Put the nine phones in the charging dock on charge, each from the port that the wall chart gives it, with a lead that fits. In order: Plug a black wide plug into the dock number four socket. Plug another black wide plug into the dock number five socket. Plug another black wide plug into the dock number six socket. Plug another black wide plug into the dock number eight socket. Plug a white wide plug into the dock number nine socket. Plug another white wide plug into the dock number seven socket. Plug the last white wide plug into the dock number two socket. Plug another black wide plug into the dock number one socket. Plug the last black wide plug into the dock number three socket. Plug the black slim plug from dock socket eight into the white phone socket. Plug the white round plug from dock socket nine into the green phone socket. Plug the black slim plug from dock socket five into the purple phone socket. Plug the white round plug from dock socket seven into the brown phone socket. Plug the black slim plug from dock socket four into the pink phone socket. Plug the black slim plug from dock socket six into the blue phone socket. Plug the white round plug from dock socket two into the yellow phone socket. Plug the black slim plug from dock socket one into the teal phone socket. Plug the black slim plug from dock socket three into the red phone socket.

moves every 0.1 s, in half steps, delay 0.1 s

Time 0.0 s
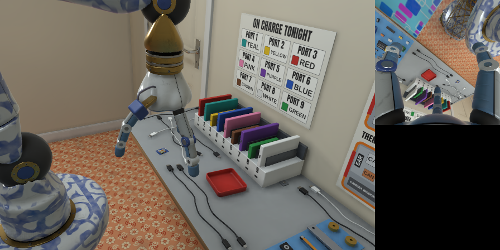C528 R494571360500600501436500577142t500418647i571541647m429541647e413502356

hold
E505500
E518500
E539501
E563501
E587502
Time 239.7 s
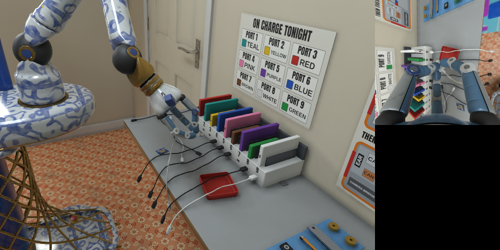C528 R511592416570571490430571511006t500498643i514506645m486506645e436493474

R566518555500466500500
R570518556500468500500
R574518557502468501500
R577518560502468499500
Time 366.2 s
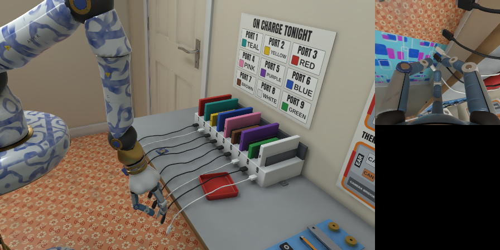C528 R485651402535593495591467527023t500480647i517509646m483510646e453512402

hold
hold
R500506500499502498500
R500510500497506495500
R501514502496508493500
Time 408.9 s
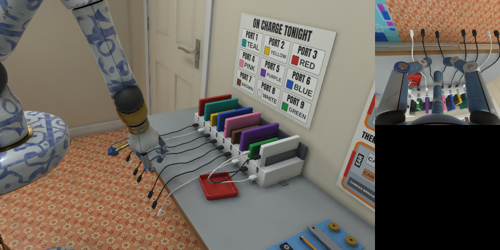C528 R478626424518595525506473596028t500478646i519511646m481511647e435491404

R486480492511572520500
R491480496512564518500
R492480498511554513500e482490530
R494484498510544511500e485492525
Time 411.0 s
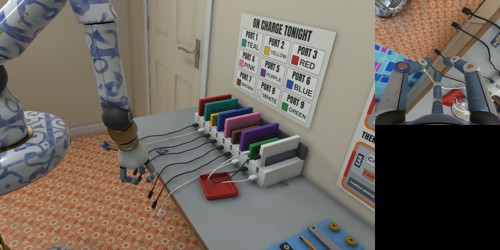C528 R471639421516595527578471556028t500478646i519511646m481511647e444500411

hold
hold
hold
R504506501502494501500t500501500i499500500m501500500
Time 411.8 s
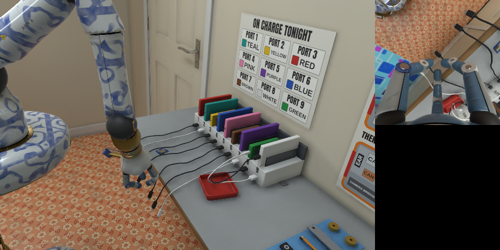C528 R472643421513594531572470563019t500481645i515508645m486508645e447503409

R511522499506478502500t500499501i500500501m500500501
R513522499506478502500t500505498i493496497m507496496
R512522501508478502500t500493504i508506505m491506505
R510520501506480502500t500496503
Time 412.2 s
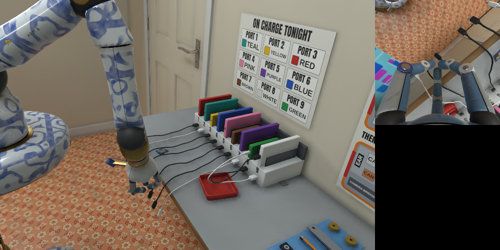C528 R474647422506593537561467572005t500487643i508504642m493504642e452510408

R506516500504484501500
R504510501504490501500
hold
hold
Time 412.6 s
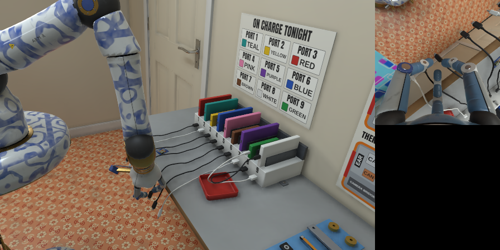C528 R476650422501591541554465577020t500481647i515509646m485509646e455515408

hold
hold
hold
R499502502499504496500t500497500i503501501m497501501
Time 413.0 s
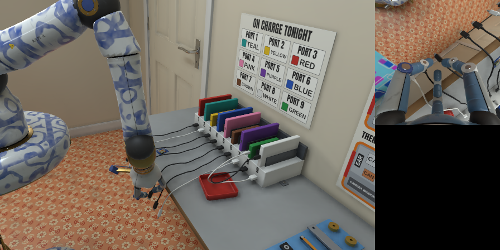C528 R476650422501591541554465577020t500481647i515509646m485509646e455515408

R497506505500510492500
R496510507501512490500m497501500
R496512507501512490500m499501500
R497518510502510494500
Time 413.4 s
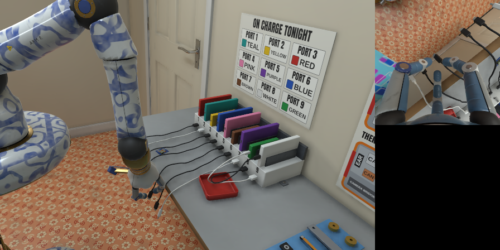C528 R475652423509591541557462573026t500479647i518510647m482510647e455515404

R499524510501506498500
R503526511
R503522511
R502512507
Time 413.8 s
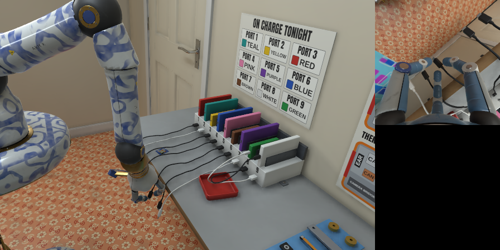C528 R476657425512591540559461571026t500479647i518510647m482511647e457519402

R501504502
hold
Rm499500500
Rt500504500i497498500m503498500
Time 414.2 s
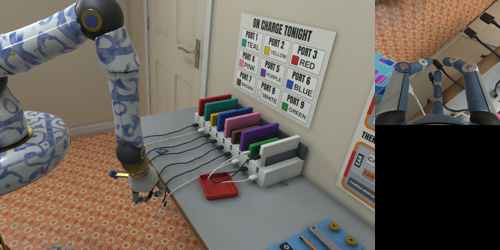C528 R476658426512591540559461571026t500479647i518510647m482511647e457520403

Rt500506500i495497500m505497500
Rt500506500i495497500
Rt500506500i495497500m505497500
Rt500506500i495497500m505497500
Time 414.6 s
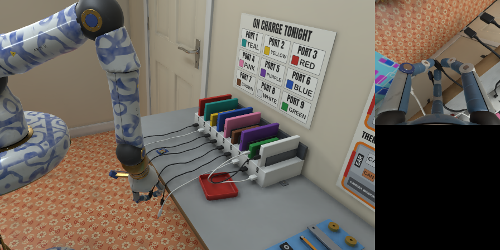C528 R476658426512591540559461571016t500485647i514508647m486508647e457520403

Rt500506499i498499499m501499499
Rt500506500i499500499
Rt500505500
Rt500501499i496498498m504499499
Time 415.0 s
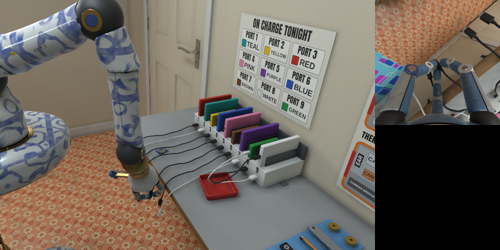C528 R476658426512591540559461571010t500492647i513507647m486507647e457520403

Rt500504497i490495496m509495497
Rt500507495i486492493m514493494
Rt500509495i485492492m515493492
hold
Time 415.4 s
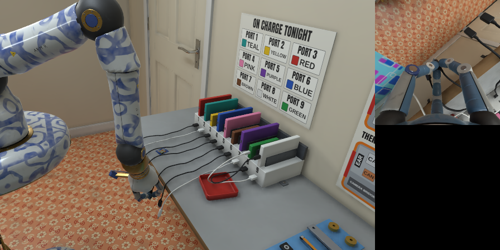C528 R476658426512591540559461571005t500494645i511504647m488505647e457520403

hold
hold
R500484500494504500500t500506497
R500468500487508503500
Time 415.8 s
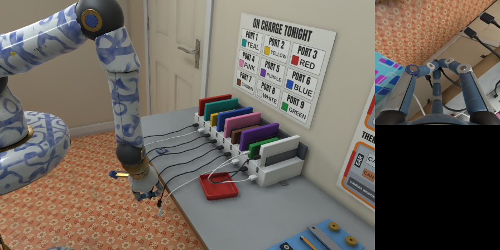C528 R476658426512591540559461571004t500495645i511504647m488505647e457520403

R501452502482510506500
R501440504477512508500
R505428503471512509500
R507420504467510508500
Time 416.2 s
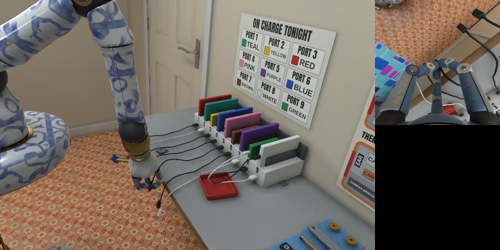C528 R476647426510596525566474570004t500495645i511504647m488505647e451510409

R512418503469498508500
R514424502473482509500
R515438498477472508500
R516452496484466506500
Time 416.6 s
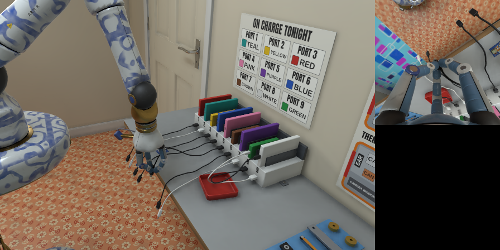C528 R478631425504600506563493578004t500495645i511504647m488505647e437499435

R516460496488464505500e480492520
R516462496488462505500e484492512
R515462498488462505500e483494518
R515462498488464505500e482500528
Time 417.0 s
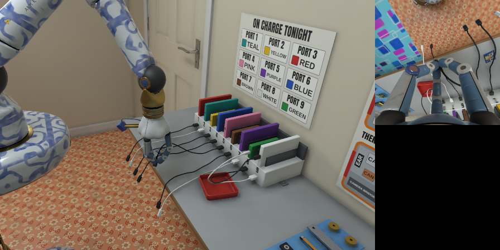C528 R481622424501600498540502592004t500495645i511504647m488505647e432497441

R515462498488464505500e480506536
R515464498488464505500e481510540
R516470500489464503500e483514541
R518476503489464501500e483516541
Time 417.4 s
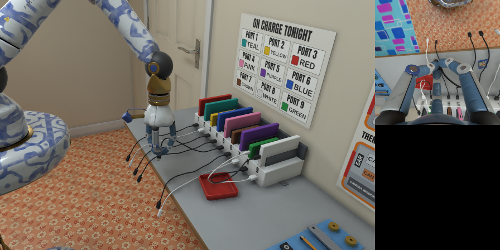C528 R484615424499600490514510599004t500495645i511504647m488505647e428497447

R520480503488464499500e483518541
R520486503488464497500e484514535
R521490506489464495500e485514533
R521492506489464495500e485512527
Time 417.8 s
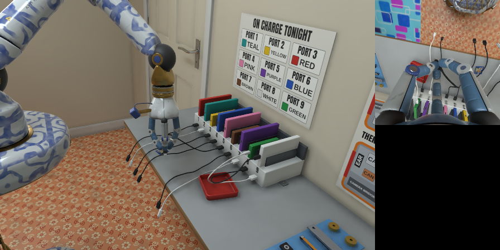C528 R488611424504598483487517598004t500495645i511504647m488505647e424501455

R521494508487464494500e486508521
R521494506487464493500e486510523
R521492506489464493500e487506517
R521492506489464495500e486506515
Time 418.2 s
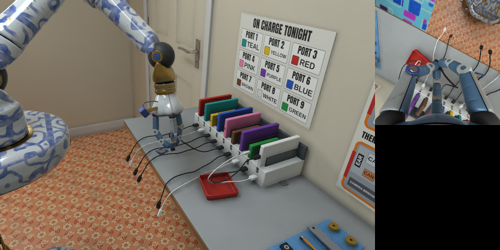C528 R493610425514596477463526589004t500495645i511504647m488505647e421503460

R521492506487464494500e488506515
R521494506487464493500e489502510
R521494506489464493500e491498504
R521492506489464493500e490500506
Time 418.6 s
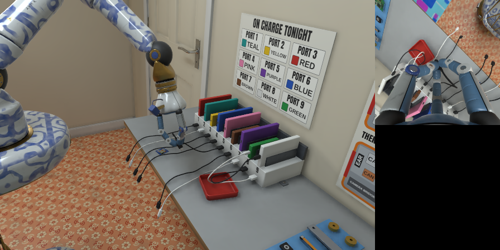C528 R498608426524594474442535574004t500495645i511504647m488505647e419504463

R523492506487464493500
R521494506487464493500
R519496507487466493500
R518496509486466492500e492502506
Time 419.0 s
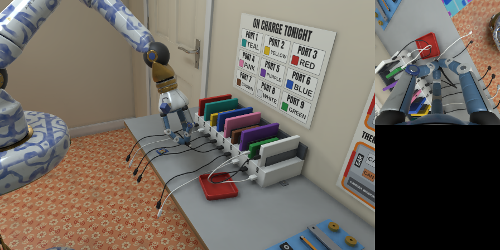C528 R503607428535590474427544553004t500495645i511504647m488505647e418503463

R518498509482466491500
R516500508482470489500
R511500505489482493500
hold
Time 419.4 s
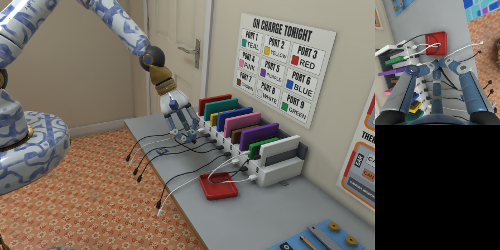C528 R507606429547584473421553530004t500495645i511504647m488505647e416503464

hold
hold
R507500504493486494500
R514500508486474490500
R516500508482470489500
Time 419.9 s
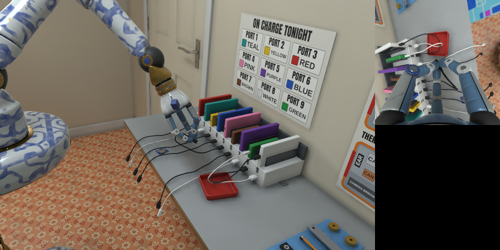C528 R508606430550583474421556525004t500495645i511504647m488505647e416503463

R516500508480468489500
R516502510480468489500
R516502508482468489500e519490476
R518502509482468489500e523486467
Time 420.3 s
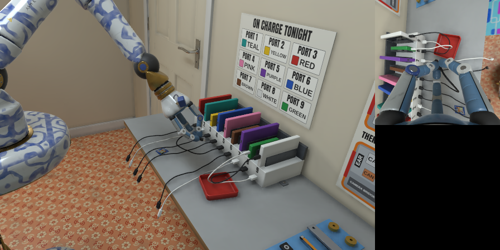C528 R512606432562575476423563498004t500495645i511504647m488505647e418502462

R518500509480470489500e524490471
R516504508478472490500
R516506510476474489500e516512500
R516508508472476488500e513524514
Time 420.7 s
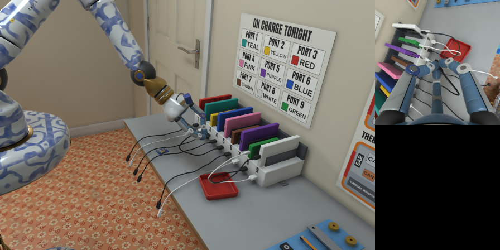C528 R516607434572566480431567472004t500495645i511504647m488505647e422501457

R516510508470480488500e506536531
R514514510468484487500e497552551
R514514508466486487500e490564561
R513514507466488487500
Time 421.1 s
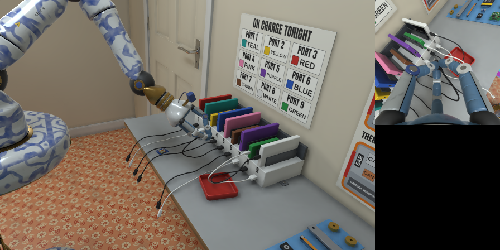C528 R520609436580556479442563448004t500495645i511504647m488505647e423508463

R513516507466490487500
R512518509464490486500
R512516509464490486500
R513516507464490486500
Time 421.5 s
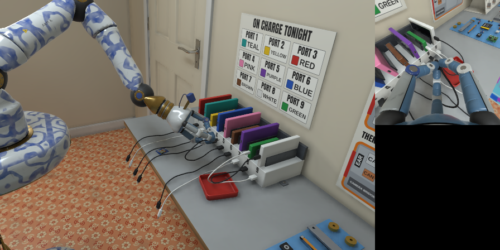C528 R523612437587542473453552429004t500495645i511504647m488505646e420524476

R515516506464490486500
R513518507466490487500
R513516507466490487500
R513516506466490487500
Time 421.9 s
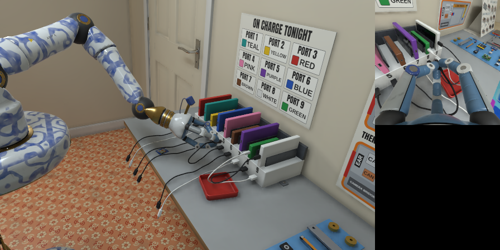C528 R526615438592526472463536414004t500495645i511504647m488505646e416543484

R513516507466490487500
R513516507466490487500e480592507
R513516507466490487500e485586500
R515514506470490488500e493570494
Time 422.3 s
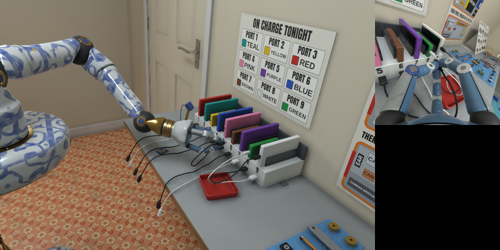C528 R529618440596511474472516405004t500495645i511504647m488505646e412561487

R519512507475492491500e503554490
R526510511485494496500e511536489
R535508516492498498500
R540506519
